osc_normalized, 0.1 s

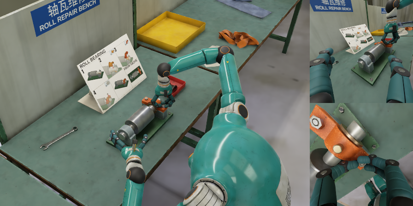R 419 -378 91, 0 0 -100, -82 -57 0, 4, tips 0 -14 129, 12 0 127, -12 13 132. L 458 -25 194, 50 -87 -7, -85 -47 -23, 126, tips 0 75 145, 12 -74 147, -12 -74 147. Base. Camera 20 917 1258, 25 -72 -65, -94 -34 2

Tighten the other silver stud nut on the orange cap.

[0.002, 0.001, -0.004, 0.002, 0.000, -0.114, 1.00, 0.000, 0.000, 0.000, 0.000, 0.009, 0.012, 0.000, 0.000, 0.000, 0.000, 0.000, 0.000, 0.000, 0.000, 0.000, -1.00, 0.000, 0.000, 0.000, 0.000, 0.000, 0.000, 0.000, 0.000, 0.000, 0.000, 0.000, 0.000]
